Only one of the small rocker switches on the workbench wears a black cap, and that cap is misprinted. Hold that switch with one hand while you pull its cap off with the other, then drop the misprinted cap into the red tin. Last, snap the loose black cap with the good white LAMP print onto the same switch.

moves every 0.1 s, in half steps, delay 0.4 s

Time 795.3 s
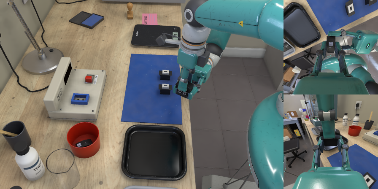C546 R533651400447501415415500553038e589584463 L533642399497600500554502584024e576567342

L500522498
L500526498
L501526496
hold
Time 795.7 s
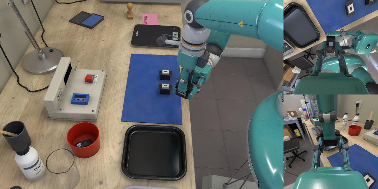C546 R533651400447501415415500553038e589584463 L533642399497600500554502584024e576567342

L503518497
hold
hold
L502522499
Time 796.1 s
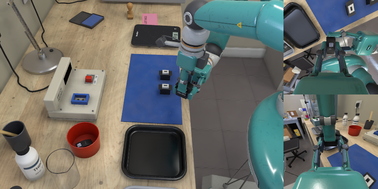C546 R533651400447502415415500553038e589584463 L533644399497600500554502584023e576567343

L503526497
L503526497
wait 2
L503528497
L503532497
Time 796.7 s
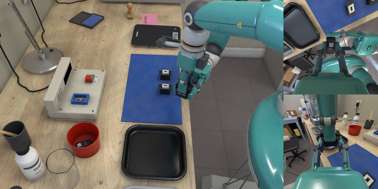C546 R533652400447502415415500553038e589584463 L533644399497600500554502584023e576567343

hold
hold
hold
L503516497
L502506499
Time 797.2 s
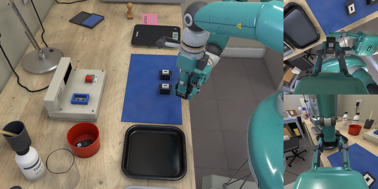C546 R533652400447502415415500553038e589584463 L533645399496600500554502584023e575567343

L502498499
L502492500499500498513
L502494500
L502500500500500500500
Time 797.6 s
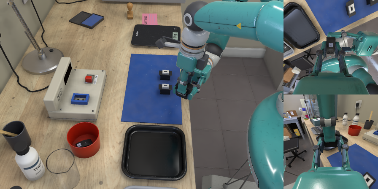C546 R533651400447501415415500553038e589584463 L533644399497600500554502584023e575567343

L502500499
hold
hold
L500494500
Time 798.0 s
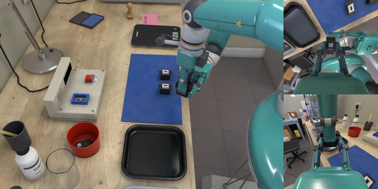C546 R533650400447499415415500553038e590584463 L533643399498600499554502584035e575567343

L498482501
L495468503
L495468505
L494476507
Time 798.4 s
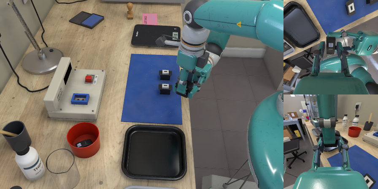C546 R533650400447500415415500553038e589584463 L533643399498600499554502584036e575567343

L495486503
hold
hold
L502498500500500500464
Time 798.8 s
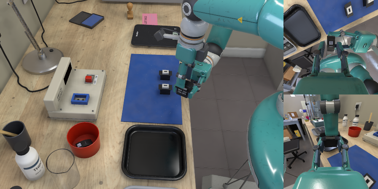C546 R533650400447500415415500553038e589584463 L532637400498600499554502584036e576567344

hold
hold
hold
hold
hold
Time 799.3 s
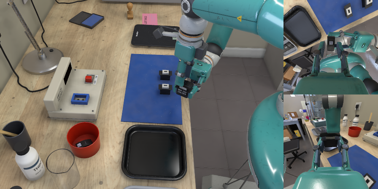C546 R533650400447500415415500553038e589584463 L531636400498600499554502584036e575567344

hold
L500504500
L500510500
L502512499
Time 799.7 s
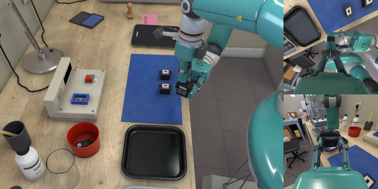C546 R533650400447500415415500553038e589584463 L531636400498600499554502584000e575567344

L502512499
L502518500
L502524500
L502528500
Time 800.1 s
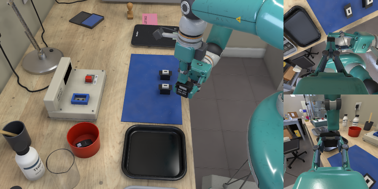C546 R533650400447500415415500553038e589584463 L531638400498600499554502584000e575568344

L502532499
L502530499
hold
hold
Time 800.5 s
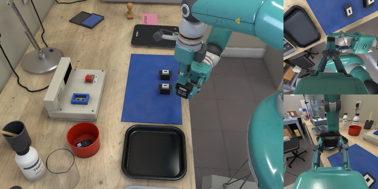C546 R533651400447501415415501553038e589584463 L531639400498600499554502584000e575568344

L502512499
L502500499
L502490500
L502484500500500500532
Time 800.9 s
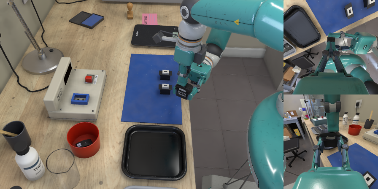C546 R533652400447502415415500553038e589585463 L531640400498600500554502584000e575568344

L502488500
hold
hold
hold
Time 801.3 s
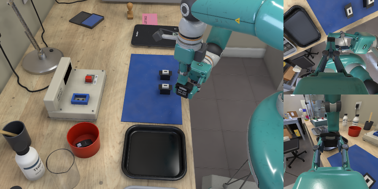C546 R533650400447500415415500553038e590584463 L531638400498600499554502584000e575568344

hold
hold
hold
hold
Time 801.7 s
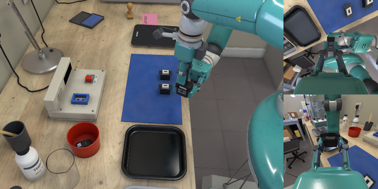C546 R533650400447500415415500553038e589584463 L531637400498600499554502584027e575567344

L505506497
L507516496
L507518496
L507516496
L505508497
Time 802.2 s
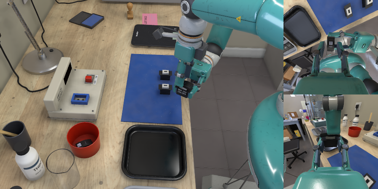C546 R533650400447500415415500553038e589584463 L531637400498600499554502584038e575567344

L502502499
hold
L500498498500500500462
hold
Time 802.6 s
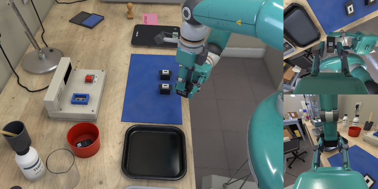C546 R533650400447500415415500553038e589584463 L533642399498600499554502584038e575567343

hold
L502496500
hold
hold
hold
